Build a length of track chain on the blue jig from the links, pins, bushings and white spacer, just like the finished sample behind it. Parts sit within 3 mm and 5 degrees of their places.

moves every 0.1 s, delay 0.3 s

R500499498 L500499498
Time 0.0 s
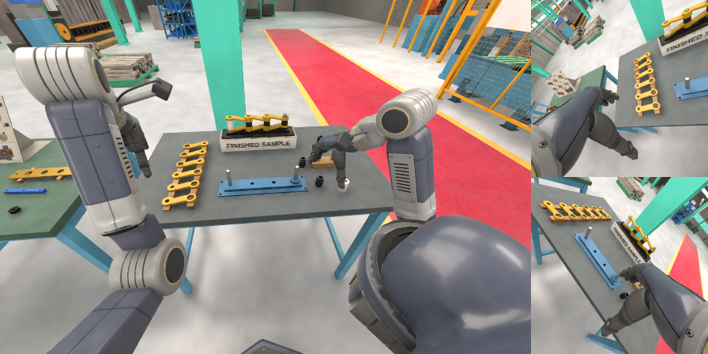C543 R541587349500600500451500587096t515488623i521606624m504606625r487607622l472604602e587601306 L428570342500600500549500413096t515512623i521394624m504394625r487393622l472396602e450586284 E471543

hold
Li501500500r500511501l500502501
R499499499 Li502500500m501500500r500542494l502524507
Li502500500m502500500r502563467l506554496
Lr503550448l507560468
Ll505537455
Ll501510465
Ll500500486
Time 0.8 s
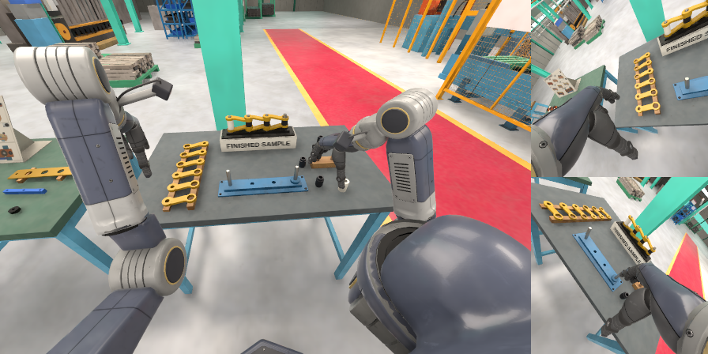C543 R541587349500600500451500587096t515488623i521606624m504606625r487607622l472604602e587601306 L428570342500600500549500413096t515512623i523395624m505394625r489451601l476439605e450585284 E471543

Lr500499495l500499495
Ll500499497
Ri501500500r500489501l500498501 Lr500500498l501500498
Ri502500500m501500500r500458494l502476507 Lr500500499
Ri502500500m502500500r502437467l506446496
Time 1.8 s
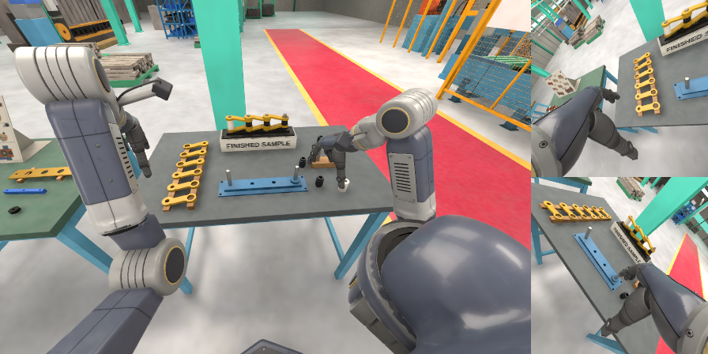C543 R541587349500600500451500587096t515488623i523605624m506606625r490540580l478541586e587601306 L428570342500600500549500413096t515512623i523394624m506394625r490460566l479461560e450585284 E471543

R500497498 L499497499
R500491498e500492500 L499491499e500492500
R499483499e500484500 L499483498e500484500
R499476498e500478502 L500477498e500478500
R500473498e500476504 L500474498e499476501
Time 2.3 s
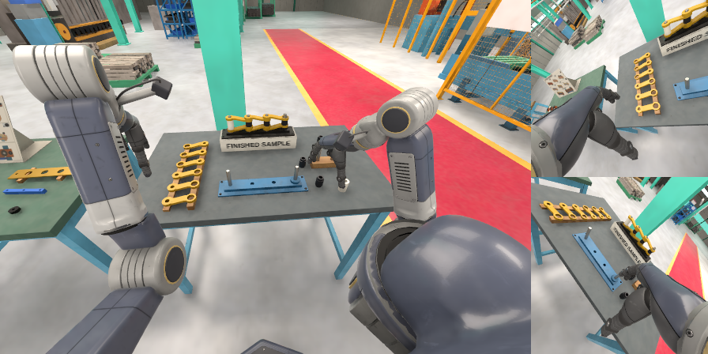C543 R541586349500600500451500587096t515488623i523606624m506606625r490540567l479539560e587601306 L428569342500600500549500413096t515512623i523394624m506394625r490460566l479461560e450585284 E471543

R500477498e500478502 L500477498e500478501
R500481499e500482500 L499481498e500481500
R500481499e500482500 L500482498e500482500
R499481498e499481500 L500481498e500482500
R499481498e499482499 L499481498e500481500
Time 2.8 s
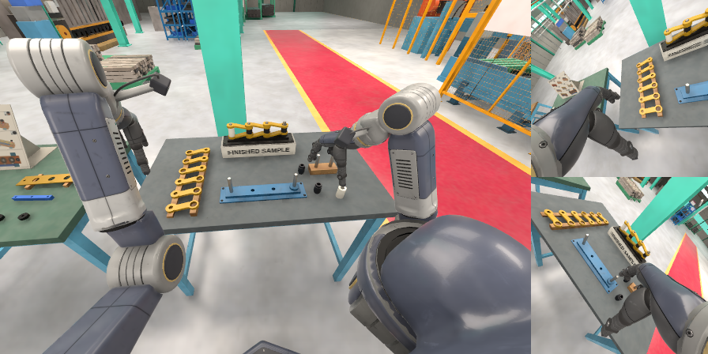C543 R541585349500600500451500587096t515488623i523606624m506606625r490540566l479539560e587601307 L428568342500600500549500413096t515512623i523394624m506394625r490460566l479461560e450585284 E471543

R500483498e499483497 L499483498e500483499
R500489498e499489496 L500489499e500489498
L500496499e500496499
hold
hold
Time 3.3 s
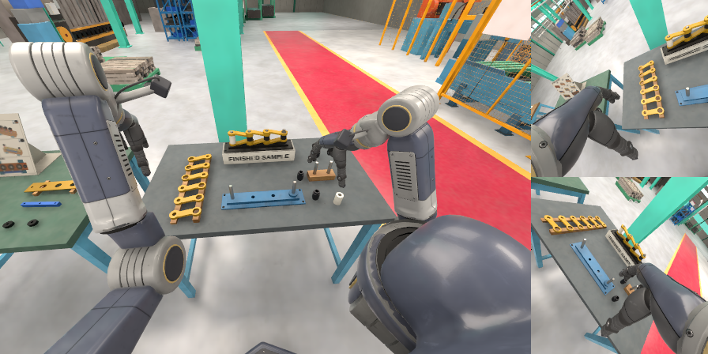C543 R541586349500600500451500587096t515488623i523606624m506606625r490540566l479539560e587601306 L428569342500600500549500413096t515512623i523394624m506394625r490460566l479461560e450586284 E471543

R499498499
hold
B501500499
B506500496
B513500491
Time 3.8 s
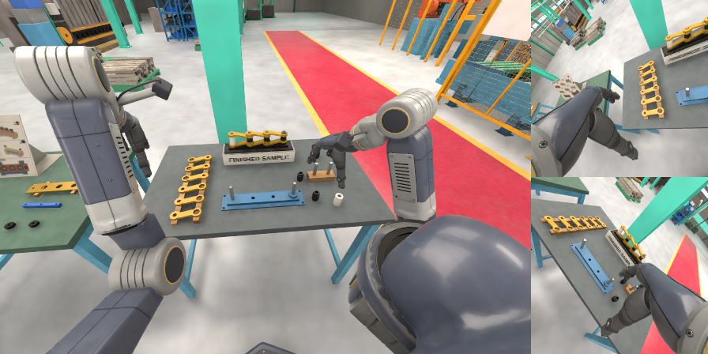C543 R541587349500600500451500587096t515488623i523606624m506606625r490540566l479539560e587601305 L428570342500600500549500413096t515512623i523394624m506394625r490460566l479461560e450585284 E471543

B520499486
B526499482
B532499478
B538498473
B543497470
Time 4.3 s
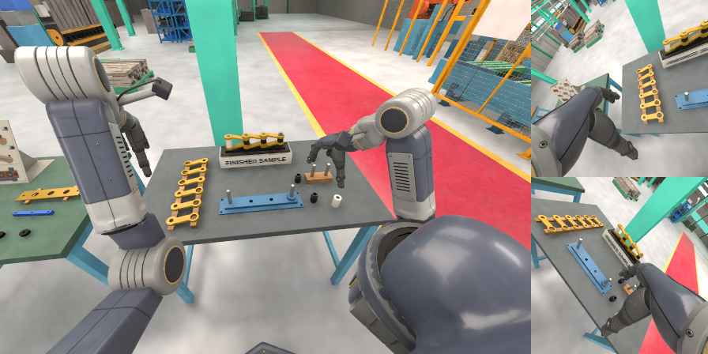C542 R540587350500600500451500587096t515488623i523606624m506606625r490540566l479539560e587601306 L427569342500600500549500413096t515512623i523394624m506394625r490460566l479461560e450585283 E471543

B547497467
B550497464
B554497462
B556497461
B557497460
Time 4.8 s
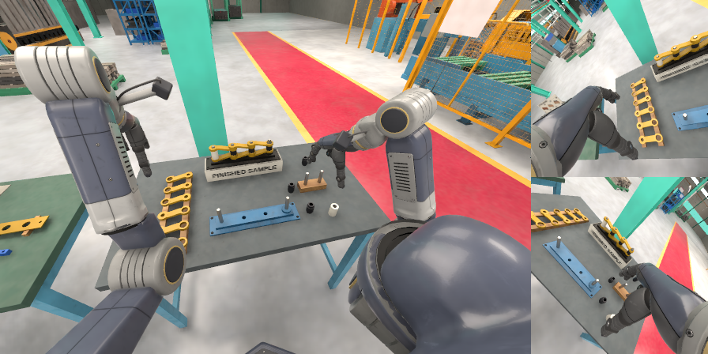C543 R541587350500600500451500587096t515488623i523606624m506606625r490540566l479539560e587601305 L428569342500600500549500413096t515512623i523394624m506394625r490460566l479461560e450585281 E471543

B557497460
B557496460
B556496461
B554497462
B550498464
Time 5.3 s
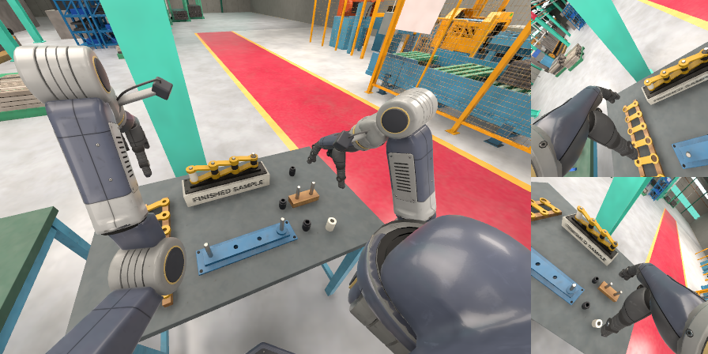C543 R541587349500600500451500587096t515488623i523606624m506606625r490540566l479539560e587601304 L428570342500600500549500413096t515512623i523394624m506394625r490460566l479461560e451585280 E471543

B546498467
B542498470
B537498474
B531498478
B525499482
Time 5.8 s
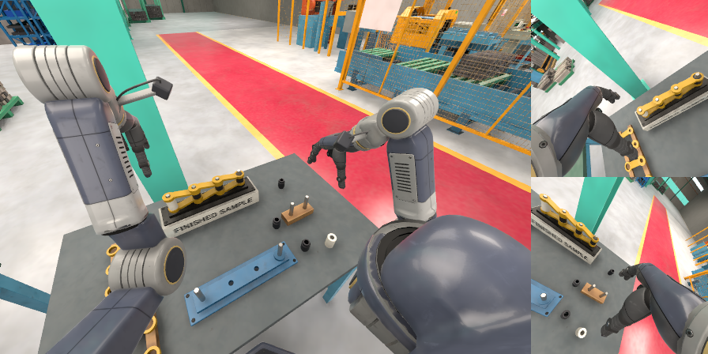C543 R541587349500600499451501587096t515488623i523606624m506606625r490540566l479539560e588601304 L428569341500600500549500413096t515512623i523394624m506394625r490460566l479461560e451585281 E471543

B519499487
B512500492
B505500496
hold
hold
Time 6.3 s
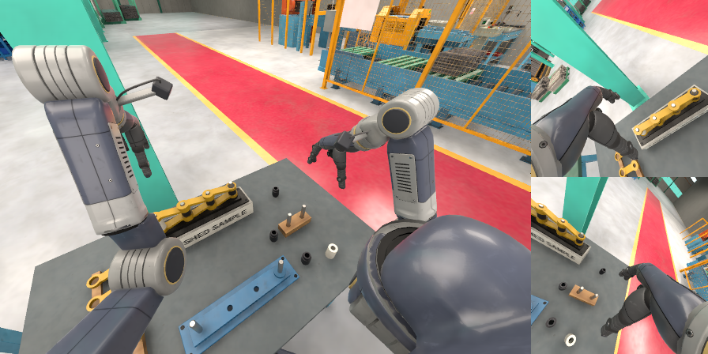C543 R541587349500600499451501587096t515488623i523606624m506606625r490540566l479539560e587601304 L428569341500600500549500413096t515512623i523394624m506394625r490460566l479461560e450585282 E471543

hold
hold
hold
hold
hold
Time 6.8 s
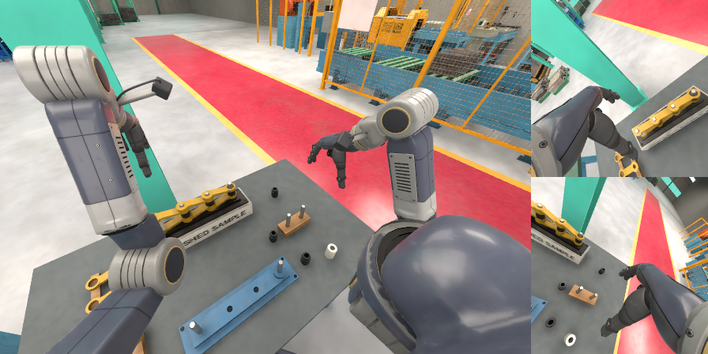C543 R541587349500600500451500587096t515488623i523606624m506606625r490540566l479539560e587601306 L428569342500600500549500413096t515512623i523394624m506394625r490460566l479461560e450585284 E471543

L500499497
hold
E501501
E516515
E542539
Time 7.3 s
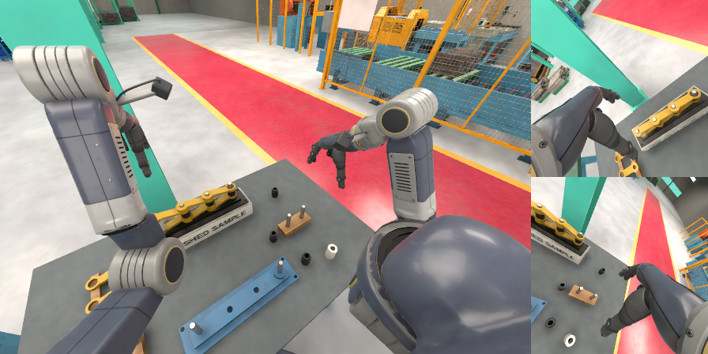C543 R541587349500600500451500587096t515488623i523606624m506606625r490540566l479539560e587601306 L428569342500600500549500413096t515512623i523394624m506394625r490460566l479461560e450585284 E471543

E566562
E575571
E561558
hold
hold
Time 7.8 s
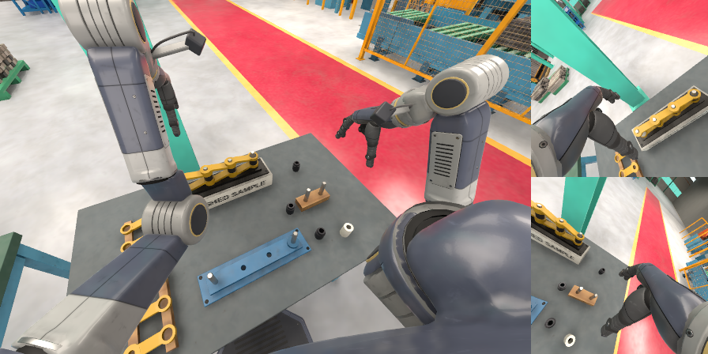C553 R562583342500600500468500595096t515488623i523606624m506606625r490540566l479539560e600598291 L450566355500600500532500405096t515512623i523394624m506394625r490460566l479461560e461582294 E481553

hold
hold
hold
hold
hold
hold
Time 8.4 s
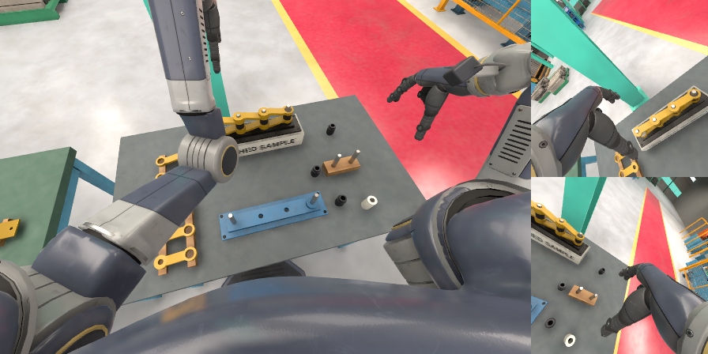C562 R580581333500600500484500599096t515488623i523606624m506606625r490540566l479539560e608595276 L471563365500600500516500401096t515512623i523394624m506394625r490460566l479461560e472579303 E491562

L498497499501502501500
L497494500502505503500
L496491501503508505500e490497505
L495489501504511507500e484497507
L494487501505515509500e481497507
L493485502505518512500e478495508
L492484502505521516500e475495508
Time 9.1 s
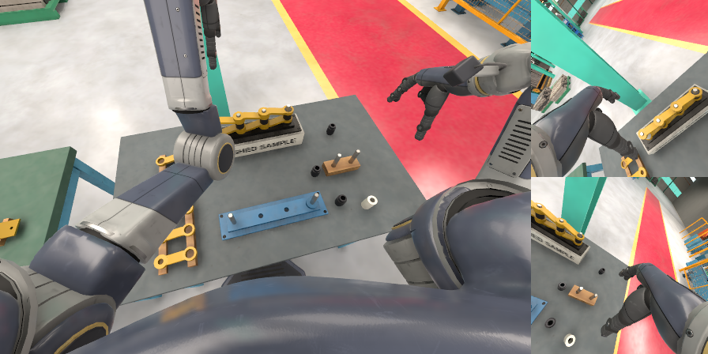C562 R580581333500600500484500599096t515488623i523606624m506606625r490540566l479539560e608595276 L470560366494600503506504400096t515512623i523394624m506394625r490460566l479461560e470578304 E491562

L492485501505524519500e470494508
L492486500505526521500e466494507
L491490500504528524500e463492506
L490495499502530527500e460492504
L489500498500531530500e457492501
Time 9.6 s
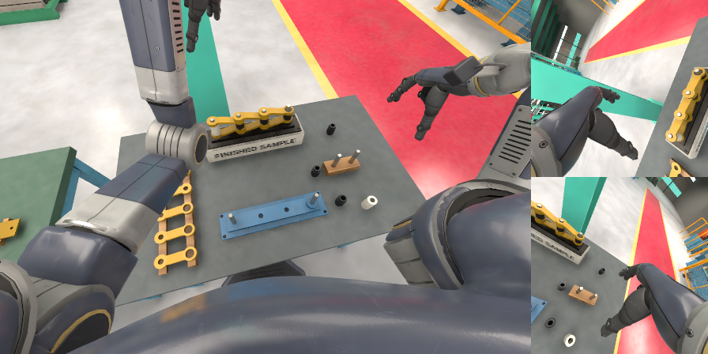C562 R580581333500600500484500599096t515488623i523606624m506606625r490540566l479539560e608595276 L466552368469593520465508407096t515512623i523394624m506394625r490460566l479461560e457576308 E491562

L488506497497532531500e455491498
L486514496494534532500e453489495
L484522494491535532500e451489491
L480531491487535531500e451488487
L477538488483534528500e452488483
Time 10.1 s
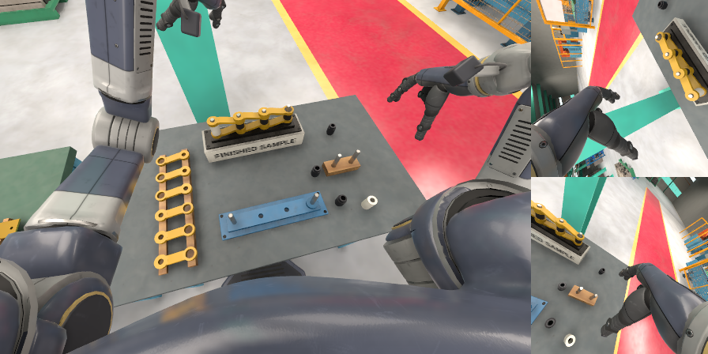C562 R580581333500600500484500599096t515488623i523606624m506606625r490540566l479539560e608595276 L460552369443568547423475442096t515512623i523394624m506394625r490460566l479461560e435571309 E491562

L473544483480534525500e455488480
L470549478477534521500e457487477
L467553472474532517500e459486474
L465554465472529511500e463487472
L465552459471527505500e466487470
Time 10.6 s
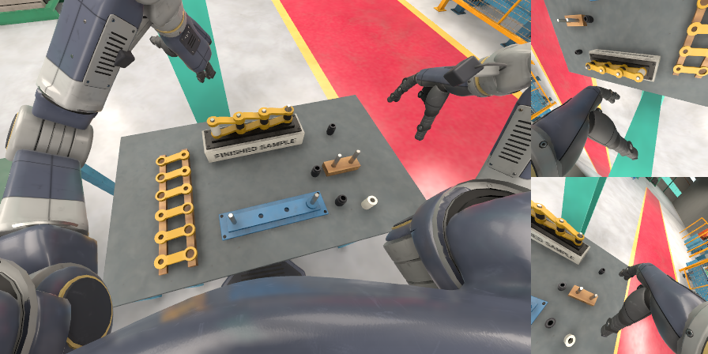C562 R580581333500600500484500599096t515488623i523606624m506606625r490540566l479539560e608595275 L448571363449554567434426509096t515512623i523394624m506394625r490460566l479461560e409565302 E491562

L467549454471524500500e469486469
L470544450472521496500e472487468
L473538448474517492500e477489470
L478532448476514488500e480490471
Re500500499 L483526450479510486500e484491473
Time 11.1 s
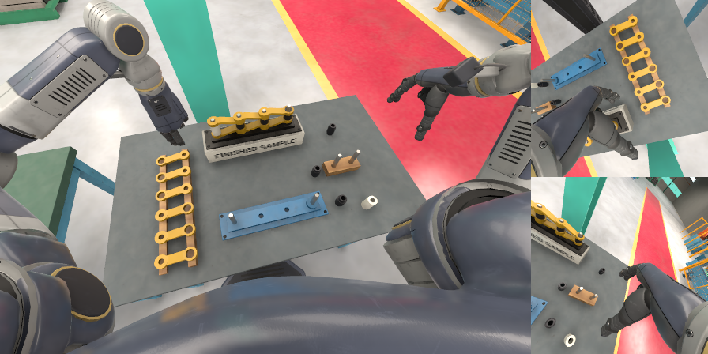C562 R580581333500600500484500599096t515488623i523606624m506606625r490540566l479539560e608595276 L431601342473580553466440573096t515512623i523394624m506394625r490460566l479461560e388557286 E491562

L487521453482507485500e488492476
L490516458485505485500e490493478
L494511464488503487500e492494481
L496507470490502488500e495493486
L498505477493501490500e496495488
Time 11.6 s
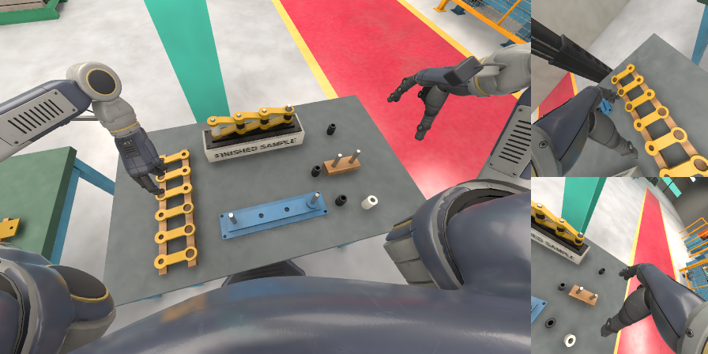C562 R580580333500600500484500599096t515488623i523606624m506606625r490540566l479539560e609595276 L423617314504598521475481595096t515512623i523394624m506394625r490460566l479461560e378552269 E491562

L499503484495500493500e497497491
L500501490497500496500e499499497
L499500495
hold
hold
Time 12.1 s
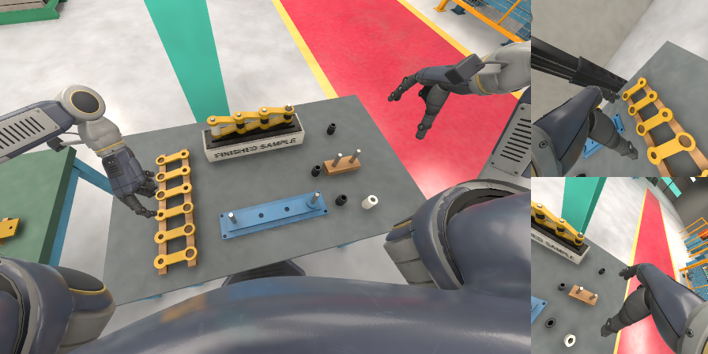C562 R580580333500600500484500599096t515488623i523606624m506606625r490540566l479539560e609594276 L422620301523597507476499597096t515512623i523394624m506394625r490460566l479461560e375548261 E491562

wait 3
L500499498
hold
hold
R500504501500496500500t500502501i500497501m500498500 L501506499t500499501i500503501m500502500
R500509503500492500500t500510501i500487501m500490500e500504491 L501515499t500490501i500513501m500510500
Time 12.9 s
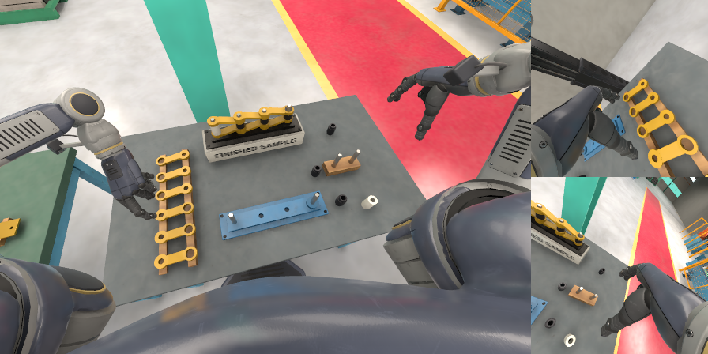C562 R580580333500600500484500599096t515488623i523606624m506606625r490540566l479539560e609595276 L422620300523597506476500597096t515512623i523394624m506394625r490460566l479461560e374549260 E491562

R500518506500485500500t500511501i500486501m500488500e502505482 L500528499t500488501i500514501m500512500
R501526510500477500500t500513501i501489500m500488500e503505478 L500539499500499499500t500485501i501511500m500512500
R500535514500469500500t500512500i501490500m500488500e503504480 L501544498t500487500i501510500m500512500
R500542517501463500500t500512500i500489500m500488500e498507491 L500542499500500500500t500487500i500511500m500512500
R501547519501460501500t500511500i500489500m500488500e493509505 L500531499t500487500i500511500m500512500
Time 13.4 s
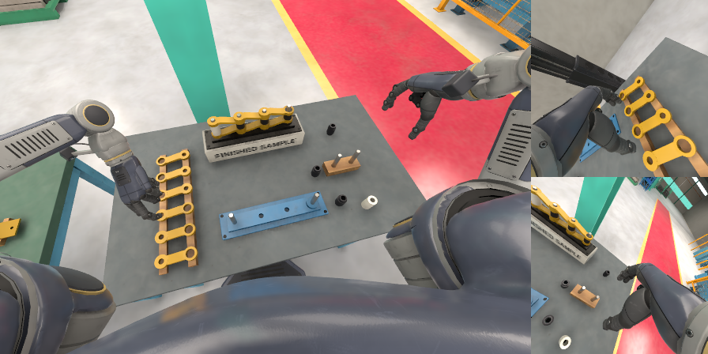C562 R580587335500600499467501594081t515498624i523592626m506596625r490540566l479539560e609596272 L422629300523597506476500597080t515502624i523408626m506404625r490460566l479461560e374553261 E491562

R500549520501459501500t500511500i500489500m500488500e492505515 L500518499t500499500i500501500m500504500
R500551517501464500500t500510500i500489500m500488500e492503516 L500508499t500490499i500504499m500505499r500500499l500499499
R500552513501470500500t500509500i500494500m500495500e492504515 Lt500499500i500504500m500503500r500499500l500499500
R500547507501481499500t500502500i500496500m500495500e492507508 Lt500497500m500505500
R500539503501491499500t500503500e492509501 Lt501490498i499506499m500506499r500500499l500500499
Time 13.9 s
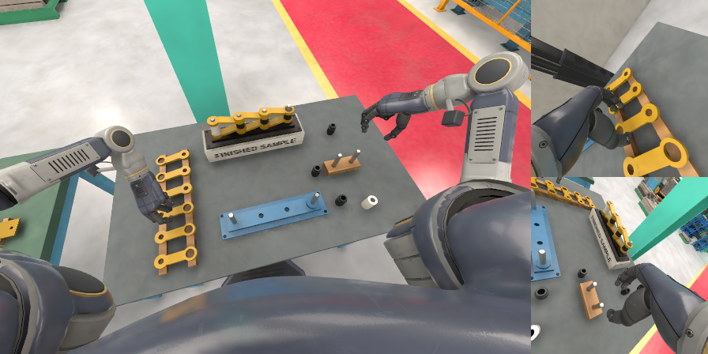C562 R580611345500600499413500550045t515516625i524575626m506577625r490540566l479539560e607599270 L422646300524597506476500597052t515486624i524420626m506419625r490460566l479461560e376564263 E491562

R500527500t500502499i500497499m500498499 Lt502474494i499512498m500512497r500500497l500500497
R500516499t501512497i499494498m500495498r500500498l500500498 Lt500497500i500502500m500502500r500501500l500501500
R501507498t500503500i500499500m500498500r500500499l501500500 Lt499510502i501495501m500496501r500500501l500500501
Rt500508499i500497500m500496500r500500498l500500499
R500499499t499496501i500503501m500502501r500500501l500500501 Ll500500501
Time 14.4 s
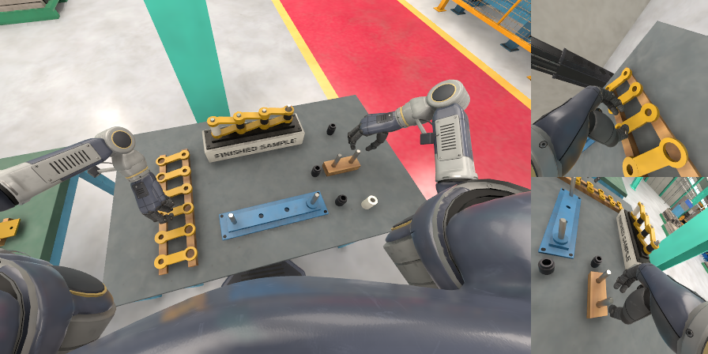C562 R580633349500600500404500527031t515523624i524568625m506570625r490540566l479539560e603603273 L422646300524597506476500597020t516467621i523432624m506431623r490460564l479461558e376564264 E491562

hold
hold
hold
hold
R500499498
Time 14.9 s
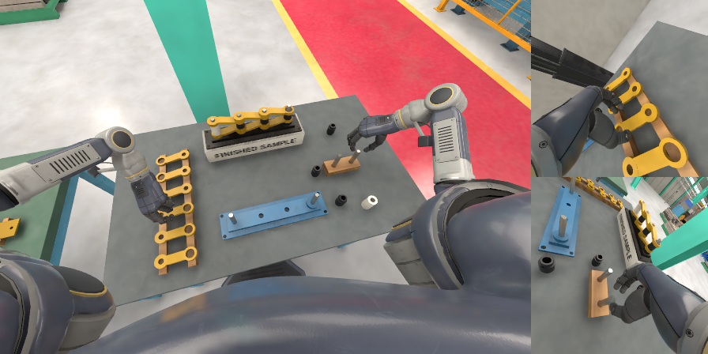C562 R580634349500600500404500528028t515526624i523568625m506569625r490540566l479539559e603604272 L422646300524597506475500597041t515481624i524425625m506425625r490460566l479461560e376564264 E491562

hold
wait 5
L500505500
L500511501500501500500
L500517501
L500521500e505510508
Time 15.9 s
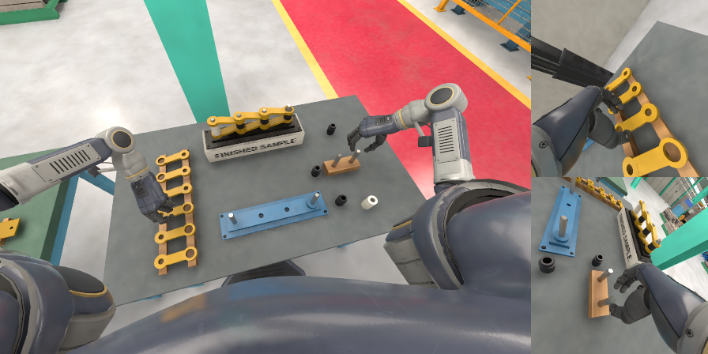C562 R580634349500600500404500528029t515525624i523569625m506569625r490540566l479539560e603604272 L422647300524597506475500597042t515481624i524425625m506425625r490460566l479461560e376564264 E491562

L500517499
L500510499t500496500i500504500m500503501
L501505499t500488500i500512500m500511501
Lt500488500i500512500m500511500
Lt500496499i499502499m500502499
